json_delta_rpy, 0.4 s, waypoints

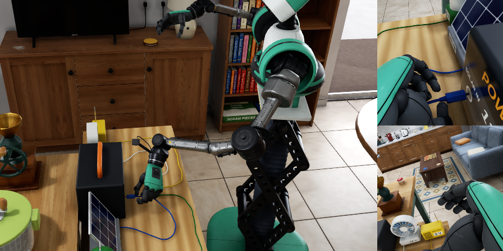R 459 -184 1288, 25 78 -57, 97 -22 12, 74, tips 15 3 124, 21 91 125, 4 93 125, -12 93 122, -28 97 106. L 509 441 898, 51 18 -84, 34 -94 0, 8, tips 18 -30 107, 18 -63 108, 7 -44 74, -10 -40 64, -22 -40 57. Base. Camera 296 1630 1980, 3 -84 -54, -100 -6 4

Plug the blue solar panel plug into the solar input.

{"right": {"position": {"x": 0.2, "y": -0.1, "z": -0.1}, "grip": 0.63, "thumb": {"thumb_x": 0.0, "thumb_y": 7.6, "thumb_z": 0.0}, "index": {"index_x": 0.0, "index_y": -6.8, "index_z": 0.0}, "middle": {"middle_x": 0.0, "middle_y": -8.1, "middle_z": 0.0}, "ring": {"ring_x": 0.0, "ring_y": -8.1, "ring_z": 0.0}, "little": {"little_x": 0.9, "little_y": -13.6, "little_z": 3.6}}, "left": {"position": {"x": -1.2, "y": -1.5, "z": 0.3}, "rotation": {"roll": 1.8, "pitch": -4.7, "yaw": -1.4}, "grip": 0.07, "thumb": {"thumb_x": -0.2, "thumb_y": -0.5, "thumb_z": -0.6}, "index": {"index_x": -0.5, "index_y": 0.6, "index_z": -0.2}, "middle": {"middle_x": 0.0, "middle_y": 0.0, "middle_z": 0.1}, "ring": {"ring_x": 0.0, "ring_y": 0.0, "ring_z": 2.0}, "little": {"little_x": -0.1, "little_y": 0.0, "little_z": 2.4}}}
